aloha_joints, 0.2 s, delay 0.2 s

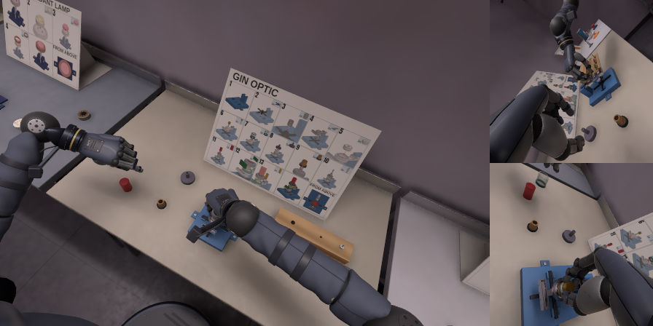R joints 71 23 -94 107 50 -53 35, 451 63 972, -1 -1 -100, 53 85 -1, 10, tips 14 35 124, 24 59 125, 6 59 125, -10 42 56, -22 41 51. L joints -8 35 29 112 97 -87 -76, 408 324 1032, 38 -31 -87, -21 89 -41, 22, tips 15 -21 124, 15 -73 125, 7 -43 74, -10 -40 66, -22 -39 59. Torso joints 804. Camera 216 -89 1647, 53 22 -82, 53 -84 12
[-0.143, 0.606, 0.510, 1.959, 1.689, -1.522, -1.323, 0.23, 0.015, -0.021, 0.124, 0.015, -0.073, 0.125, 0.007, -0.043, 0.074, -0.010, -0.040, 0.066, -0.022, -0.039, 0.059, 1.245, 0.406, -1.636, 1.866, 0.878, -0.923, 0.610, 0.10, 0.014, 0.035, 0.124, 0.024, 0.059, 0.125, 0.006, 0.059, 0.125, -0.010, 0.042, 0.056, -0.022, 0.041, 0.051, 0.804]

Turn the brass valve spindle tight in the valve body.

[-0.143, 0.606, 0.510, 1.958, 1.689, -1.522, -1.325, 0.23, 0.015, -0.022, 0.124, 0.015, -0.073, 0.125, 0.006, -0.043, 0.073, -0.010, -0.041, 0.066, -0.022, -0.039, 0.060, 1.096, 0.224, -1.552, 1.900, 0.462, -1.559, 1.442, 0.00, 0.016, 0.046, 0.121, 0.023, 0.053, 0.123, 0.006, 0.054, 0.122, -0.010, 0.042, 0.056, -0.021, 0.040, 0.052, 0.805]
